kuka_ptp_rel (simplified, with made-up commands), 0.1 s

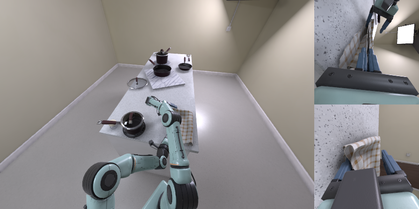R joints 40 49 24 56 -86 101 35, 327 -620 951, -61 -61 -51, -35 -37 86, 79. L joints -44 65 25 109 6 -52 -147, 208 -412 958, 36 -90 -23, -17 -31 94, 7. Torso joints 332. Camera 9 -61 1623, 48 -54 -69, -75 -67 0

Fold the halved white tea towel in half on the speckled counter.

R: PTP_REL {A1 0.05, A2 -0.08, A3 0.01, A4 0.13, A5 0.03, A6 -0.03, A7 0.06}
R: GRIP(79.6)
L: PTP_REL {A1 0.60, A2 0.38, A3 0.12, A4 0.14, A5 -0.72, A6 -0.39, A7 0.43}
L: GRIP(0.0)
